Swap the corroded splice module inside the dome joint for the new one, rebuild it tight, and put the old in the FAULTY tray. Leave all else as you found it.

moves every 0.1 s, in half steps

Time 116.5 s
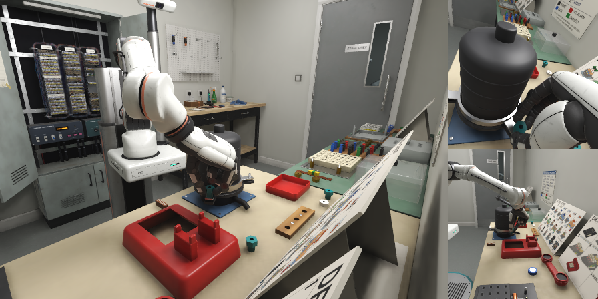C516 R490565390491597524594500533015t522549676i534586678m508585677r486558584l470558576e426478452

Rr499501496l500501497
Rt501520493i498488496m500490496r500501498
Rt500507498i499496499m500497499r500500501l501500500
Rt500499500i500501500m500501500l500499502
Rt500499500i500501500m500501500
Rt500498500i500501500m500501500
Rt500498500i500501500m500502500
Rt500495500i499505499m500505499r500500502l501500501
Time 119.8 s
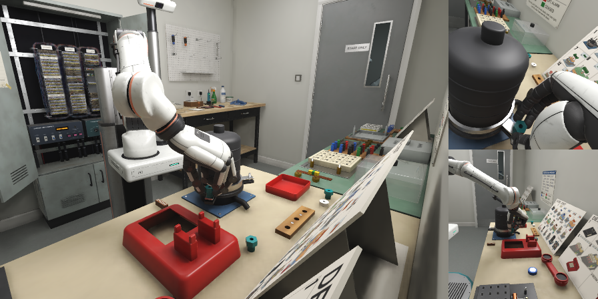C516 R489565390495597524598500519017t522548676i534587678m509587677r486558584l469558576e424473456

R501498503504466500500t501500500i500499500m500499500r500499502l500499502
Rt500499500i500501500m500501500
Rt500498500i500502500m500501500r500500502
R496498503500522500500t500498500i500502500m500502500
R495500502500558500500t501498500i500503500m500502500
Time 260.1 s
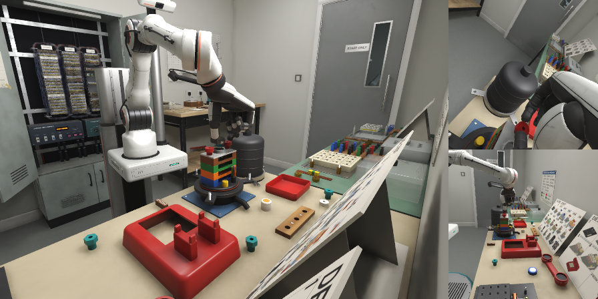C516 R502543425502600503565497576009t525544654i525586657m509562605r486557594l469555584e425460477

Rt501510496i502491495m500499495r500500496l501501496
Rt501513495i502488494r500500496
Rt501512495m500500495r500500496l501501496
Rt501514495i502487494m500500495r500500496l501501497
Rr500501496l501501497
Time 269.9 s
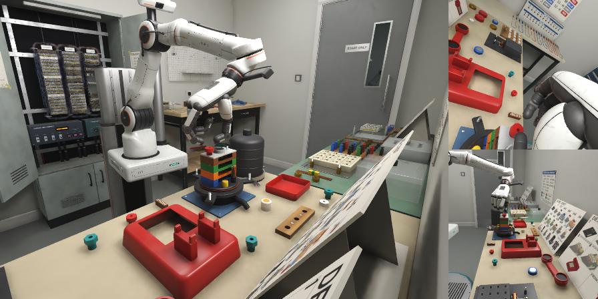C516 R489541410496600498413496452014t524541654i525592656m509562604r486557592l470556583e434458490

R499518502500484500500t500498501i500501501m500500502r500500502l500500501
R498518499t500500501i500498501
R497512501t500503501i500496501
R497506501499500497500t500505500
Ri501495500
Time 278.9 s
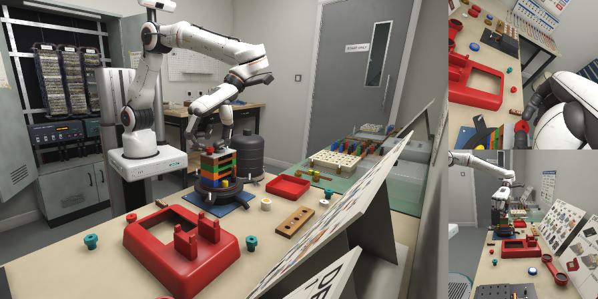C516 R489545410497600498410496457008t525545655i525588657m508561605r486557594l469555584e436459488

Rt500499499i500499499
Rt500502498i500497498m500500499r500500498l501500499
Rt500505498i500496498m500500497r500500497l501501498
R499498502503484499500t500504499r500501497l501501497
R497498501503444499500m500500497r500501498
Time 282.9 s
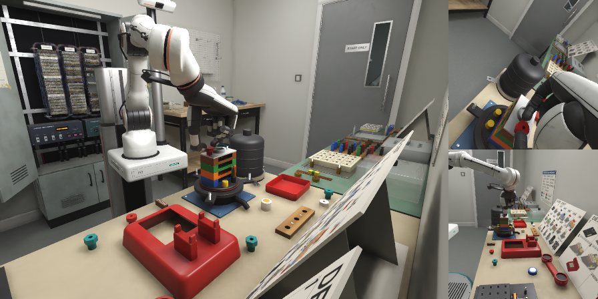C516 R489544410502600503562497579012t524543655i525589657m509563592r486560582l469558574e424463469

Rt500497500i500504500m500499503r500499503l500499502
Rt500498500m500499508r500500505l501498505
Rm500499510r500500506l500499504
R499498502500512500500m500500508r500501505
R499498502500548500500m500500505r500500503l500500502
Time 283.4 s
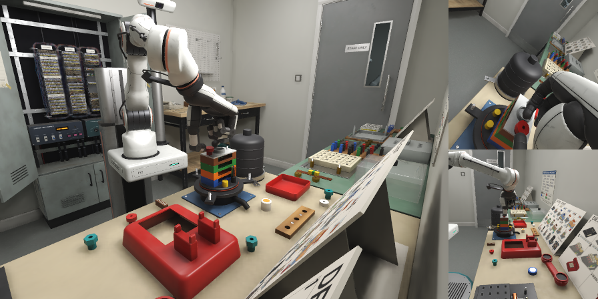C516 R489545410502600503568497574015t524540655i525592657m509562602r486560588l469557578e423463469

R497496501500580500500m500500503r500500503l501500503
R496494503498594499500m500500502
R496496503496596498500r500499502l500500502
R496496503496590498500m500500501l500500502
R496496503496580498500r500499501l500500502
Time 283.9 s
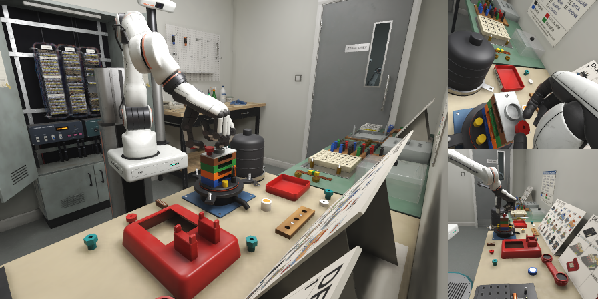C516 R489544410503600502600497499015t524540655i525593657m509562605r486559592l469557582e411452490

R498496504496574500500r500499501
R498496504496562500500r500499501l501499501
R498498504496552500500r500499501l501499501
R497498501496544500500r500499501l501499501
R497498501497542501500r500499501
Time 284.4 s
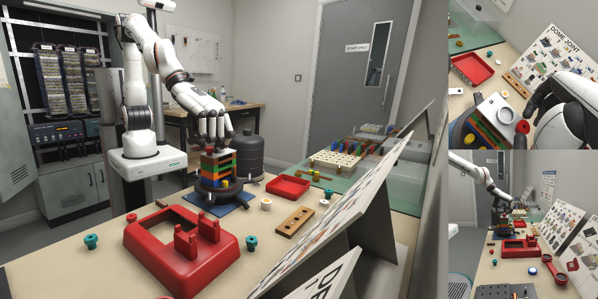C516 R489544410503600499586497449015t524540655i525593657m509562605r486558593l470556584e405449506

R499498502497542501500
R499498502497540501500
R499496502497538501500
R500498500497536501500
R500498500497536501500
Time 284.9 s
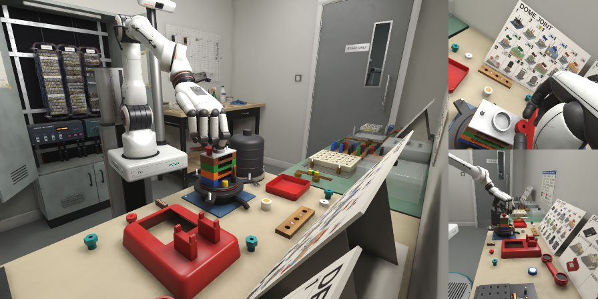C516 R489544410503600498562497422015t524540655i525593657m509562605r486557594l470555584e402448511

R499500502499536502500
R499498502499538502500
R500498500499542502500
R500498500497546501500
R500498500498548504500
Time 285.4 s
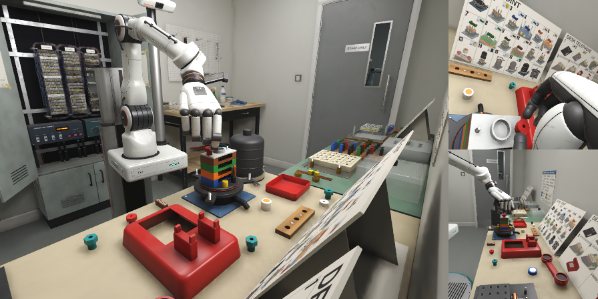C516 R489544410502600497531497405015t524540655i525593657m509562605r486557594l470555584e403448511

R500498500498548504500
R500498500499560502500
R498498499499576502500
R500498500498588504500
R500500500500594504500
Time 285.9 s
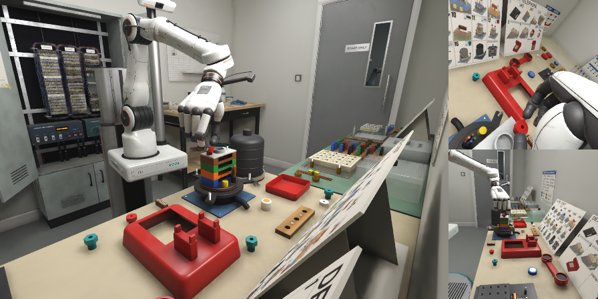C516 R489544410500600496460496408015t524540655i525593657m509562605r486557594l470555584e414450503

R500500500501594503500
R500502500501596503500
R502502501501594503500t500501500i500498499
R502504501503566504500t500505500i500494500
R499504502504528502500
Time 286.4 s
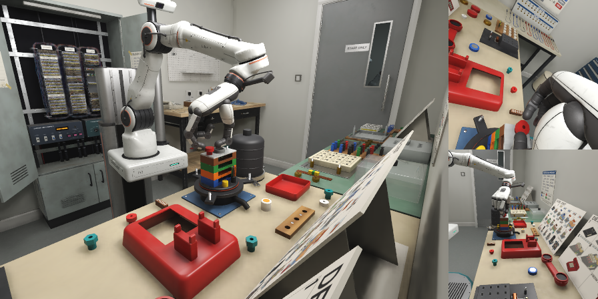C516 R490544410497600498408496460011t524543655i525589657m509562605r486557594l470555584e436459488

Ri500495500
R497500501500498500500t500502500i500500499
Rt500502500
R497500501500498500500t500499499i500497499
Rt501500499i501494499m500500498r500500498l500500499
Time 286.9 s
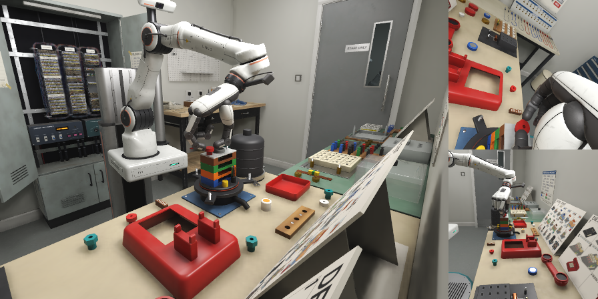C516 R489545410497600498409496459008t524545654i525588656m509562605r486557594l470555584e437460488

R497498501500496500500m500500497r500500497l500500498
R497498501500470500500t500502499m500500497l500501497
R497500501502432501500m500500498r500501498
R496500503501410498500m500500498
R498500504501406498500r500500499
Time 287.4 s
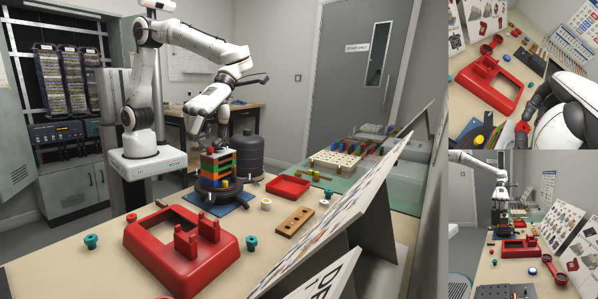C516 R489545410498600498440497420008t525545654i525586657m509562601r486558590l470556581e426454495

R498500504499408497500
R498500504499406497500
R496500503499408497500
R496502503499426497500t500503499r499500499l501500499
R497502505499444497500i500495498m500500499
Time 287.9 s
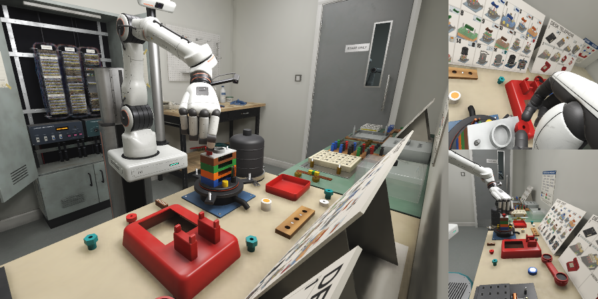C516 R489544410500600497515497401008t524545654i525587657m509562600r486557589l470556581e406449508

R497502505501450498500i501495498
R496502503501452498500t501504499i501494497r500501499l500500499
R496502503499456497500i501493497m500500499r500501498
R496502503499460497500t501504499i501492497m500500498
R496502503501464498500t501505499l501500499
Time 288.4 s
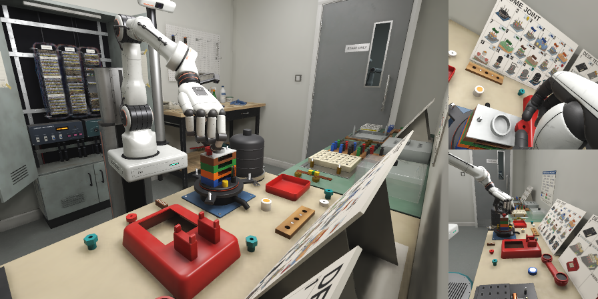C516 R489544410501600496551496414007t525546654i525587657m509562599r486558588l469556579e402448511

R496502503501464498500i502491496r500500499
R496502503501464498500t501506498i502490496m500501499l501501499
R498502504501464498500t501507498m500501499r500501498l500501499
R498502504503464499500t501507497i502489495m500500498
R498502504503460499500t501508497l500500499
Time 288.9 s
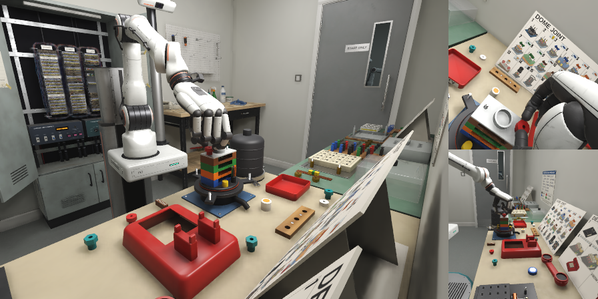C516 R489544410502600497579497439007t525546654i525587657m509562596r486559586l469557578e403448509

R499502502501458498500
R498502504501458498500t501509496i502487494m500501499r500500498l501500499
R499502502501458498500
R499502502504452497500
R499502502503440499500t501511496i502486494m500500499r500501499l500500499
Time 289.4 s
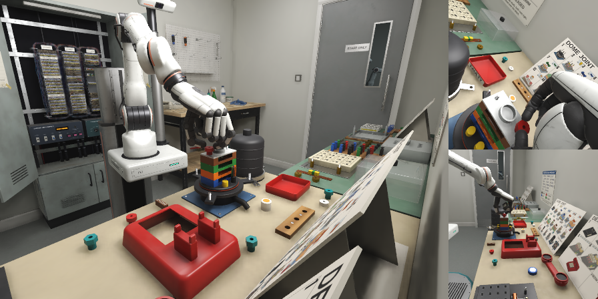C516 R489544410503600498597497478008t524546654i525587657m509563595r486559584l470557577e407449501

R499500502503430499500
R499500502503418499500t502513495i503485493m500500498r500501498l500501498
R499502502503410499500
R497500501503406499500t502514494i503484492m500500498
R497500501504404500500
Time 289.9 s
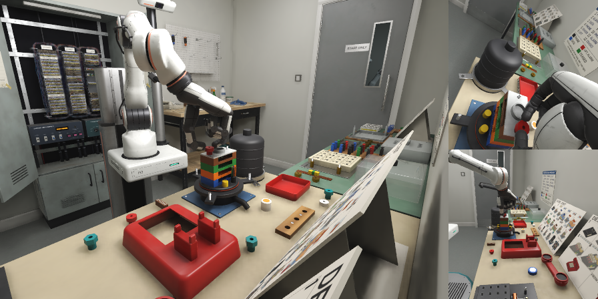C516 R489544410503600500583497556008t524545654i525586657m509563592r486560582l469558575e416456480

R500500500504414500500t502515493i503483491r499501499l501500499
R500500500504452502500
R499500502504482502500t501511495i502488494m500500499
Rt500503499i501497499m500501500r501500500l500500501
R497498501t500499500i500501500m500500501r501499501
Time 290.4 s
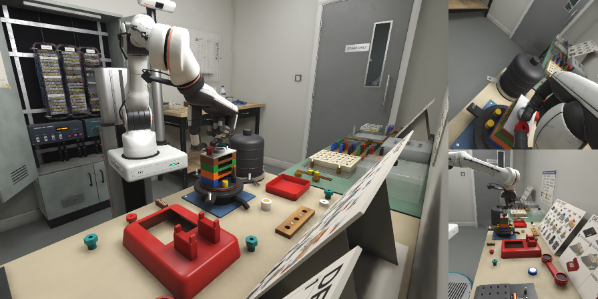C516 R489544410502600502561497579008t525545654i525586657m509563592r486560582l469558574e424463469

Rt500498500i500502500m500500501
Rt500497500i500503500
Rt500497500i500503500
Rt500497500i499505500m500499503r500499503l500499502
Rm500499507r499499503l500500504
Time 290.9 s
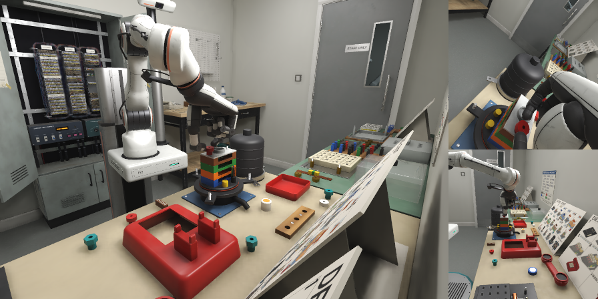C516 R489544410502600503562497579014t525541654i525592657m509562594r487559584l469558576e424464469

Rm500500509l501498507
R499498502500512500500i500500499m500500508r499499503
R499496502500548500500m500500506l501498504
R497496501498580499500r500500503l500500502
R495494502498594499500r500500503l501500502
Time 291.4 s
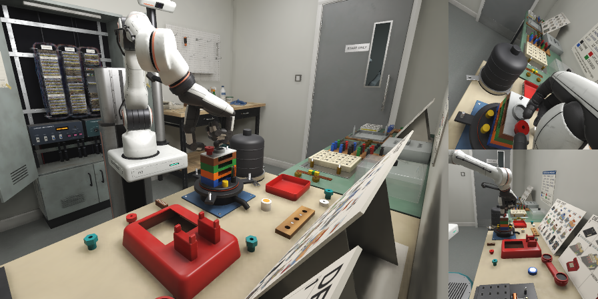C516 R489544410502600502588497547015t525540654i524593656m509562605r486558589l469556583e419458476

R496496503498600499500r500500503l501500502
R496496503496592498500r500500503
R498496504495582497500r500500503
R498496504494572499500
R498498504496564500500
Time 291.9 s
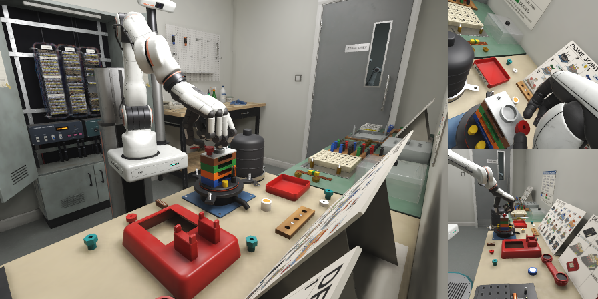C516 R489544410503600500596497472015t525540654i524593656m509562605r486558593l470556585e408450499

R497498501496552500500
R497498501496544500500
R499498502497540501500
R499496502497542501500
R499496502497540501500
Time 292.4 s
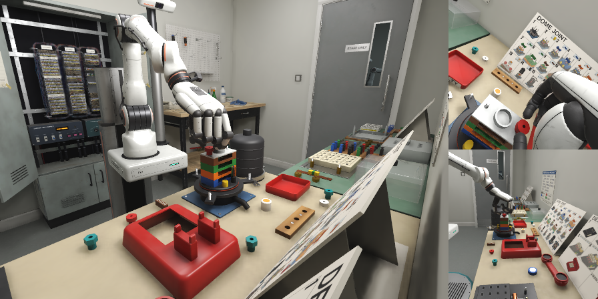C516 R489544410503600499576497435015t525540654i524593656m509562605r486558593l470556585e403448509

R499498502497536501500
R499498502497536501500
R499498502499536502500
R499498502499536502500
R500498500497536501500
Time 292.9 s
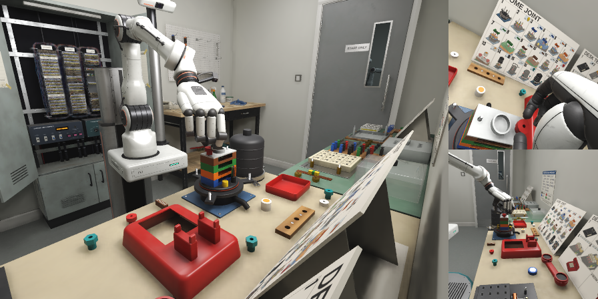C516 R489544410502600498549497413015t525540654i524593656m509562605r486558593l470556585e402448511

R500500500499540502500
R500498500499546502500
R498498499499550502500
R498498499498550504500
R500498500498560504500
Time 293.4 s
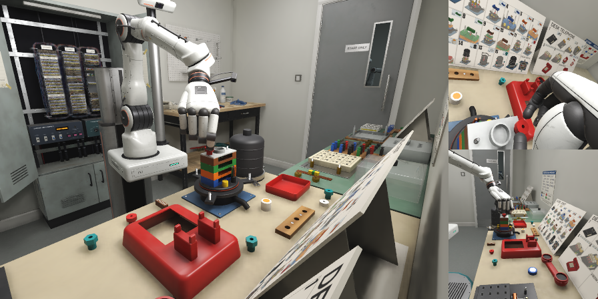C516 R489544410501600497506497400015t525540654i524593656m509562605r486558593l470556585e405448509

R500500500499576502500
R500500500499588502500
R500500500501594503500
R502500501503596504500
R502502501503596504500
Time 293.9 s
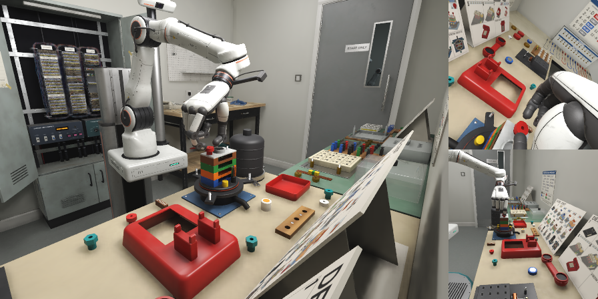C516 R489543410499600497430497429015t525540654i524593656m509562605r486558593l470556585e424453497

R499504502503596504500
R499506502503574504500t500505500i501495500
R499506502504534502500
hold
Rt500502500i499500500
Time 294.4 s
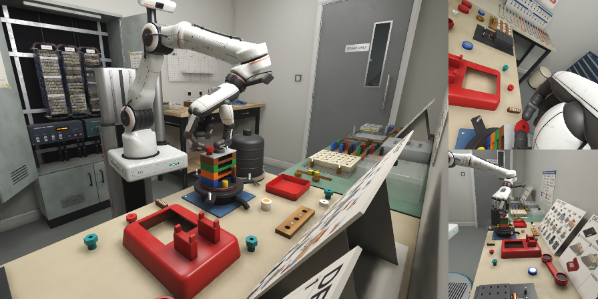C516 R489544410497600498407497464009t525545654i525588656m509562605r486558593l470556585e437461487

R497500501500498500500
R497500501500498500500t500502500i500501500
Rt500501499i501496499l500500499
R497498501500498500500m500500498r500500498l500500498
R497498501500472500500t500501499i501495499m500500497r500500497l500500497
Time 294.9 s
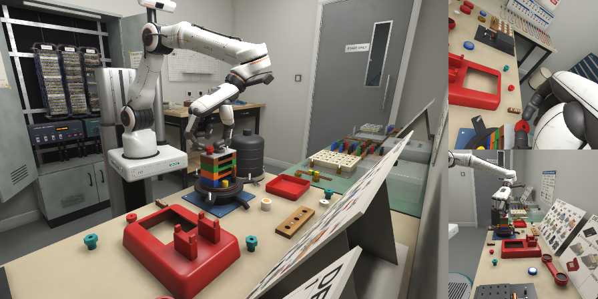C516 R489545410497600498408496461008t525545654i525588656m509562604r486558592l469556583e437460487

R497498501500434500500t500502499i500496499m500500497
R496498503500410500500m500500498r500500498l501500498
R496500503501404498500t500504499i500496499m500500498
R496500503501406498500r500501499
R496500503499408497500t500505499m500500498r500501499l500501499
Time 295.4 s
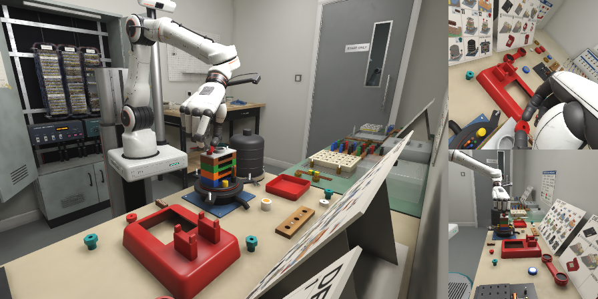C516 R489544410498600497467497406008t525545654i525587656m509562600r486558589l470556581e418451500

R496502503499408497500i501495498r500501498
R495502504499420497500
R495502504499438497500t500506498i501494498m500500499l501500499
R496502503500448496500
R496502503502450496500
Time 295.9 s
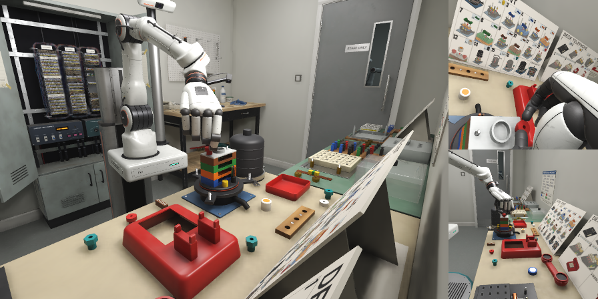C516 R489544410501600497531497405007t525546654i525587656m509562599r486558588l470557580e404448510

R496502503501454498500
R496502503499460497500
R496502503499464497500t501507497i501492497m500500498r500500498l500500499
R496502503501464498500
R496502503501464498500t501508497i501491497l500500498
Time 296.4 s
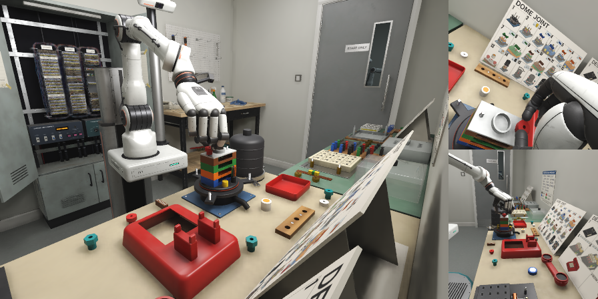C516 R489544410502600497564496423007t524546654i525587656m509562597r486558586l470557578e402448511

R496502503501464498500i502490496m500500499
R497502501501462498500t501509496r500501499
R497502501503460499500
R497502501503458499500t502510495i502489495m500501499r499501499l500501499
R497502501501458498500
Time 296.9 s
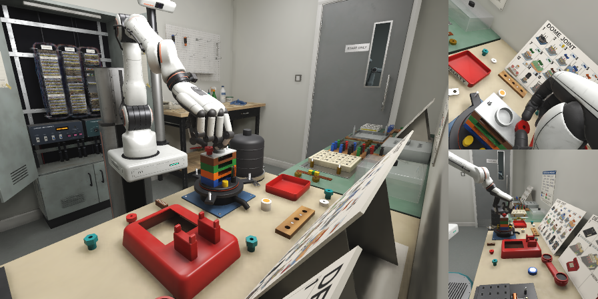C516 R489544410503600498587497451008t525546654i525587656m509563596r486559585l469557577e404448507

R499502502501458498500t502511495i502488495m500500498r500501498
R499502502501452498500
R499500502501442498500t501513494i502487494m500500498l501500499
R499500502503436499500
R499500502503428499500t501514494i502486494r499500499l501501498
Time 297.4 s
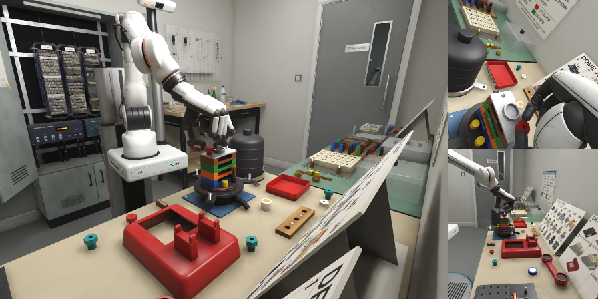C516 R489544410503600499600497501008t525546654i525587656m509563593r486560583l470558576e409450495

R499500502503416499500
R500500500503406499500t502515493i503485493m500500498r500501498
R500500500504402502500
R500500500504404502500t502517492i503484492m500501498l500500499
R500500500504440500500
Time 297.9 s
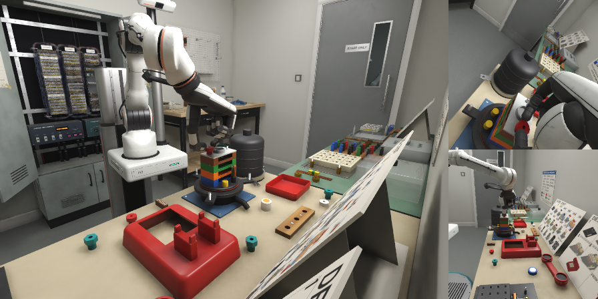C516 R489544410503600501565497576008t525546655i525587656m509563591r486560582l469559574e421461472

R500500500504476500500t502514493i503486493r499500499
Rt500506498i501494498r500500499
R499498502t500499500i500501500m500499501r500500501l501500501
Rr500500501
Rt500498500i500503500
Rt500497500i500503500
